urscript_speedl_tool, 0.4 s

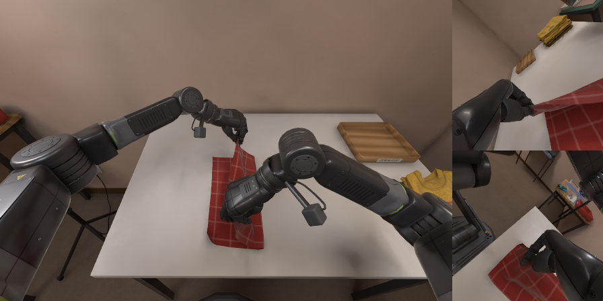R 43 448 199, 7 100 1, -98 7 -19, 0, tips 9 60 116, 20 37 120, 4 67 125, -13 52 122, -27 54 109. L 41 444 475, 22 97 12, -96 24 -14, 0, tips 14 -43 125, 21 -52 126, 4 -48 126, -12 -47 122, -27 -49 109. Base. Head 0 42. Camera 1348, 0 72 69, 100 0 0

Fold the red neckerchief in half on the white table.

speedl(in_tool([-0.022, 0.075, 0.053, 0.31, 0.00, 0.03]), a=5) # right
rq_move(255) # right
set_thumb([0.000, 0.000, 0.000]) # right
set_index([0.000, 0.000, 0.000]) # right
set_middle([0.000, 0.000, 0.000]) # right
set_ring([0.000, 0.000, 0.000]) # right
set_little([0.000, 0.000, 0.000]) # right
speedl(in_tool([-0.016, 0.081, 0.047, 0.33, 0.07, 0.05]), a=5) # left
rq_move(255) # left
set_thumb([0.000, 0.000, 0.000]) # left
set_index([0.000, 0.000, 0.000]) # left
set_middle([0.000, 0.000, 0.000]) # left
set_ring([0.000, 0.000, 0.000]) # left
set_little([0.000, 0.000, 0.000]) # left
set_base([0.000, 0.000, 0.000])
set_head([0.00, 0.00])
